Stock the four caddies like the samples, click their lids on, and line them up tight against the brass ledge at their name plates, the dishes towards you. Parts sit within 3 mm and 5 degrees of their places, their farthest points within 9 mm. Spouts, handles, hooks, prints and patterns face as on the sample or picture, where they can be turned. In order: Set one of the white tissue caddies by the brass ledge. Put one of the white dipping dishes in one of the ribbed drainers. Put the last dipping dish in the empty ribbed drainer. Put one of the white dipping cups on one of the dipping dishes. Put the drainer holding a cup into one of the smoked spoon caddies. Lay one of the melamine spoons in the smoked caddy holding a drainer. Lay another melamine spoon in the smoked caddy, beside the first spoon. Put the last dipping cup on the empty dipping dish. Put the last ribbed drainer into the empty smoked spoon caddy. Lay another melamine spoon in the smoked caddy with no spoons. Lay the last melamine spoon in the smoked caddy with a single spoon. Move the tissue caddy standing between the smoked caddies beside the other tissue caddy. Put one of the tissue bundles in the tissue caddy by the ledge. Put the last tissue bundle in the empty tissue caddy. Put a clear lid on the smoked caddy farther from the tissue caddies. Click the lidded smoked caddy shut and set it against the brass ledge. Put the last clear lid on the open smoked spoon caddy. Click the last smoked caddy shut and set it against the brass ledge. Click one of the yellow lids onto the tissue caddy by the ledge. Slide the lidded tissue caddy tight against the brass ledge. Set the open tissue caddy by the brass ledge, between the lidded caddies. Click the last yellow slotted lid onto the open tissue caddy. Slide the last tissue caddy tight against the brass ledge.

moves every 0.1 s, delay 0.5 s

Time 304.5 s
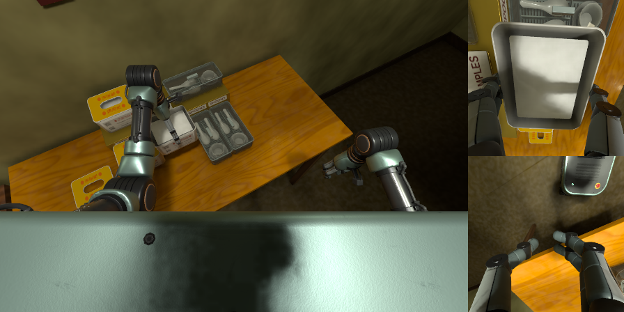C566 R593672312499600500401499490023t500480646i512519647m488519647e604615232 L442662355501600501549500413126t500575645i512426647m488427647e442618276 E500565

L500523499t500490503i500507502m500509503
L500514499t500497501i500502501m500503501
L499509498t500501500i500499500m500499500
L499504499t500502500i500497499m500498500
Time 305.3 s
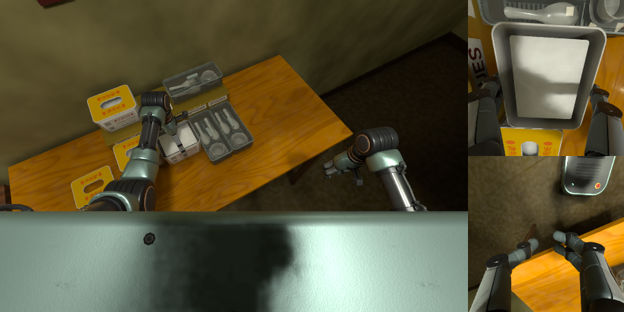C566 R593672312499600500401499490023t500480646i512519647m488519647e604615232 L443686354502600501549500413126t500576645i512426646m488427646e442619275 E500565

hold
hold
L500493498t500499500
L500485498
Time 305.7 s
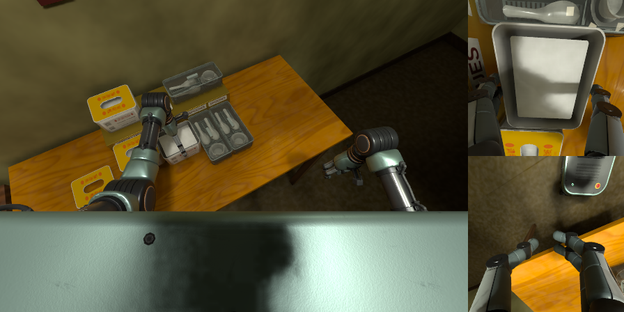C566 R593672312499600500401499490023t500480646i512519647m488519647e604615233 L442687355502600501549500413126t500580643i512422644m488423645e442619275 E500565

L499477499
L496472498
L486474492
L474479485
L460486478
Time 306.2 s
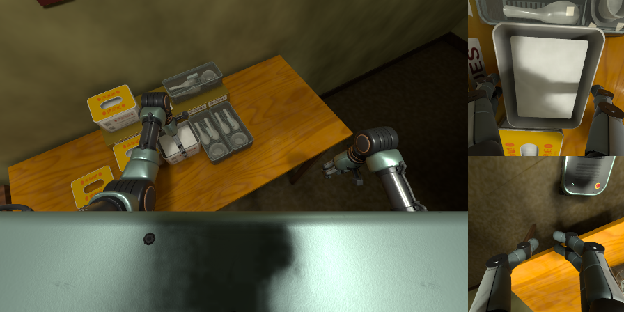C566 R593672312499600500401499490023t500480646i512519647m488519647e604615232 L442686354502600501549500413126t500581642i512421644m488422644e442619274 E500565

L451492474
L447497471
L446499471499499500500
L448501472
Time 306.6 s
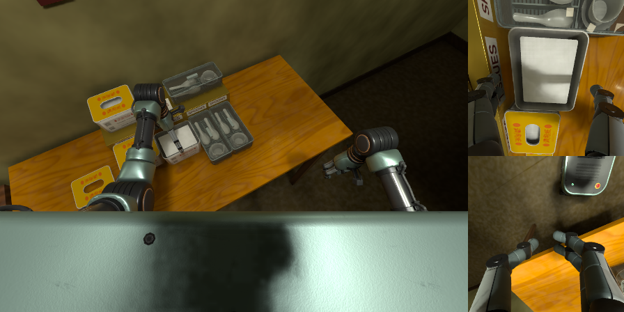C566 R593672312499600500401499490023t500480646i512519647m488519647e604615232 L440675353502600501549500413126t500580642i512421644m488422644e439619273 E500565

L448501472500500501500
L449500472500500501500
L448500472
L447500471
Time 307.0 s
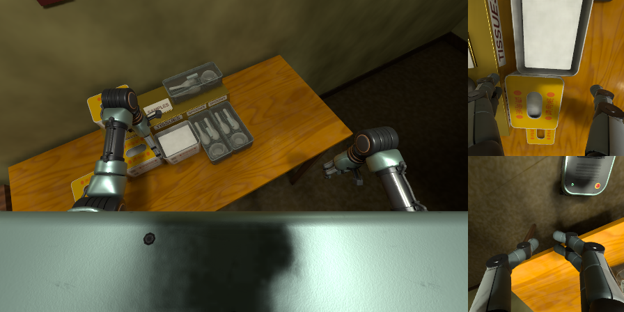C566 R593672312499600500401499490023t500480646i512519647m488519647e604615233 L421672343502600501549500413126t500580642i512421644m488422644e422620263 E500565

L448501471
L449503472500499500500
L449507472
L453516475500500501500
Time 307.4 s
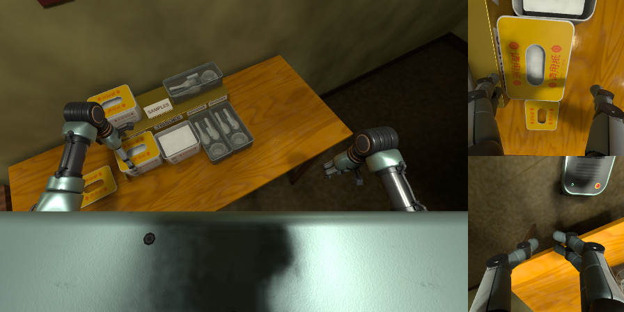C566 R593672312499600500401499490023t500480646i512519647m488519647e604615233 L399672332501600501550500413126t500580642i512421644m488422644e402614252 E500565

L459526478500500501500
L469537483
L480543488
L491540494
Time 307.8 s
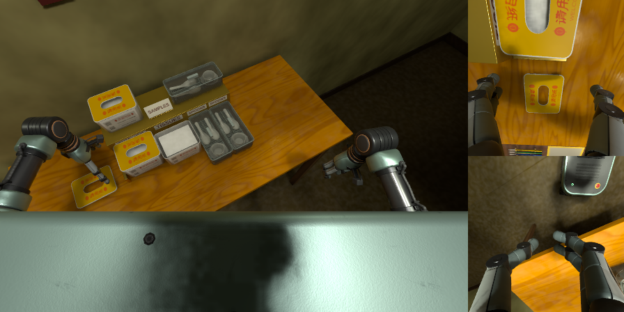C566 R593672312499600500401499490023t500480646i512519647m488519647e604615233 L376673320501600500550500414126t500580642i512421644m488422644e384600242 E500565

L497532496
L501517498500500501500
L501504499
hold
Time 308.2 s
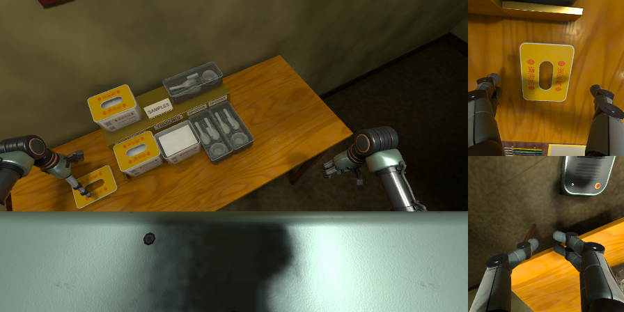C566 R593672312499600500401499490023t500480646i512519647m488519647e604615233 L358684311501600500551500414126t500580642i512421644m488422644e381597240 E500565

hold
hold
hold
L501499500
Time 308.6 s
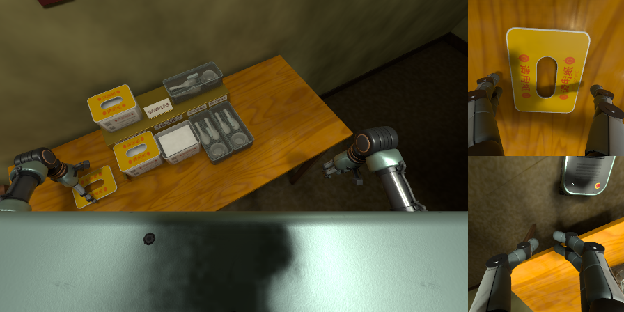C566 R593672312499600500401499490023t500480646i512519647m488519647e604615233 L356698309501600500551500414126t500580642i512421644m488422644e388604245 E500565

hold
hold
L501498499
hold
hold
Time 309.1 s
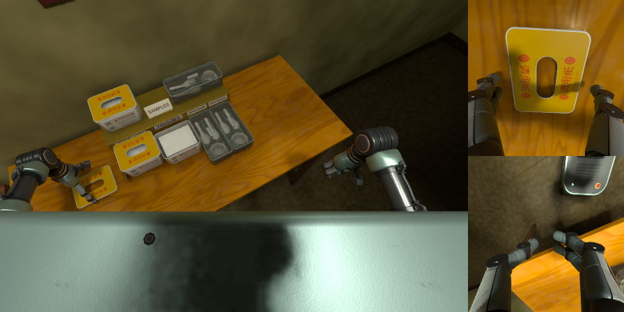C566 R593672312499600500401500490023t500480646i512519647m488519647e604615233 L355698309500600500551500414126t500580642i512421644m488422644e388604245 E500565

hold
hold
hold
L501506499
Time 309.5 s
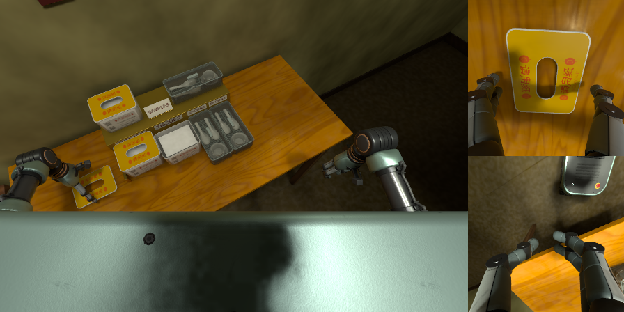C566 R593672312499600500401499490023t500480646i512519647m488519647e604615233 L356698309500600500551500414126t500580642i512421644m488422644e388604245 E500565

L501513500t500496503i500504502m500504502
L500515500t500495503i500505503
L500512500m500505502
L501507499t500496501i500504501m500504501
Li500505501m500504501
Lt500498500i500505500m500506500
Lt500502499i500506500m500506500
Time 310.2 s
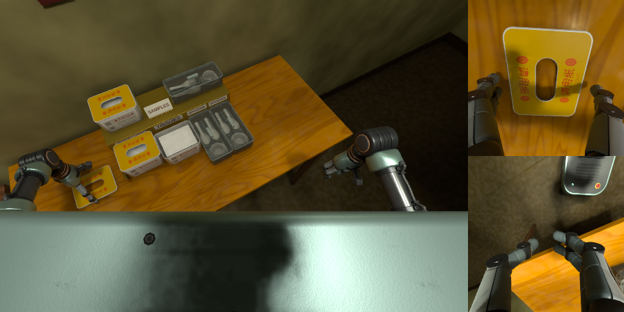C566 R593672312499600500401499490023t500480646i512519647m488519647e604615233 L356701309500600500551500414126t500579643i512422644m488422644e389606247 E500565

Lt500496502i500502501m500502501
Lt500490504i500502502m500502502
Lt500485505i500504503m500504503
Lt500488504i500507503m500507503
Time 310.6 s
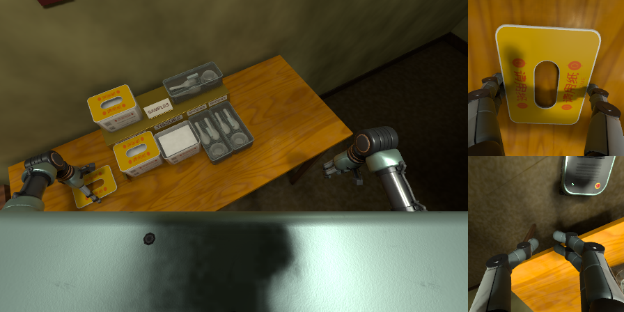C566 R593672312499600500401499490023t500480646i512519647m488519647e604615233 L356704309500600500551500414126t500574645i512427646m488427646e391607249 E500565

R500499499 L500498499t500490503i500509503m500509503
L500490500
L501480500
L503469500
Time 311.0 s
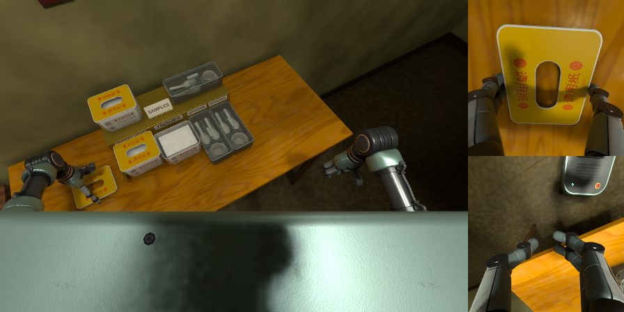C566 R593672312499600500401500490023t500480646i512519647m488519647e604615233 L356704309500600500551500414126t500574645i512429646m488429646e391607249 E500565

L506460500
L514452503
L523450507
L534458511
